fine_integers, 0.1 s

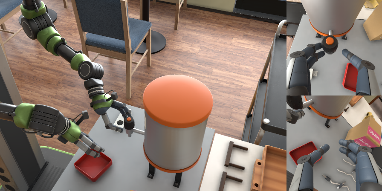R 485 -155 202, 70 11 -71, 57 -68 46, 24, tips 0 -21 145, 12 20 146, -12 20 146. L 516 9 165, 72 -6 -69, -8 -100 0, 47, tips 0 29 145, 12 -38 148, -12 -32 147. Camera 829 -703 1068, -22 68 -70, 95 31 0
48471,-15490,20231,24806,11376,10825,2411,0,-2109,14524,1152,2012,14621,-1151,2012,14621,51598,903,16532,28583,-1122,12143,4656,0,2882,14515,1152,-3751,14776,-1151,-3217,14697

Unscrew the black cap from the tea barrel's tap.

48336,-15580,20262,24812,11360,10825,2429,0,-2136,14532,1151,2049,14632,-1152,2049,14632,50466,3983,16610,28562,-1118,12126,3914,0,2852,14550,1151,-2651,14576,-1152,-2696,14565
